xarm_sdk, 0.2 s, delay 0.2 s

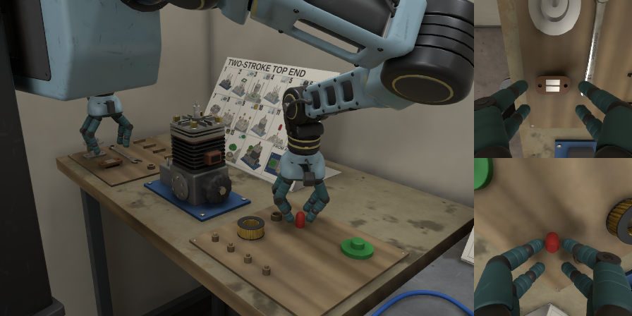R 396 -196 25, 7 6 -100, -62 79 0, 23, tips 18 -19 131, 19 19 131, -19 19 131, -19 -19 131. L 359 360 63, 0 0 -100, 98 -21 0, 64, tips 18 40 131, 19 -40 131, -19 -40 131, -19 40 131. Base. Camera -278 -561 412, 74 57 -34, 61 -79 0
right.set_servo_cartesian([396.2, -196.3, 24.9, 179.8, 5.2, -141.9])
right.set_gripper_position(171)
right.move_thumb(18.4, -19.3, 130.8)
right.move_index(18.6, 19.4, 131.0)
right.move_middle(-18.6, 19.3, 131.2)
right.move_ring(-18.6, -19.4, 131.1)
left.set_servo_cartesian([359.2, 359.5, 62.7, 179.9, 0.1, 78.1])
left.set_gripper_position(486)
left.move_thumb(18.3, 40.1, 131.3)
left.move_index(18.6, -39.9, 131.3)
left.move_middle(-18.6, -39.9, 130.8)
left.move_ring(-18.6, 39.8, 130.9)
base.move(0.0, 0.0, 0.0)

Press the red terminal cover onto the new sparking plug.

right.set_servo_cartesian([396.2, -196.2, 25.0, 179.9, 5.2, -141.9])
right.set_gripper_position(75)
right.move_thumb(18.4, -13.3, 130.8)
right.move_index(18.6, 11.9, 131.0)
right.move_middle(-18.6, 11.9, 131.2)
right.move_ring(-18.6, -11.9, 131.1)
left.set_servo_cartesian([359.1, 359.4, 62.8, 179.9, 0.1, 78.0])
left.set_gripper_position(488)
left.move_thumb(18.4, 39.7, 131.1)
left.move_index(18.6, -39.7, 131.3)
left.move_middle(-18.6, -40.4, 130.7)
left.move_ring(-18.6, 40.2, 130.9)
base.move(0.0, -0.1, 0.0)
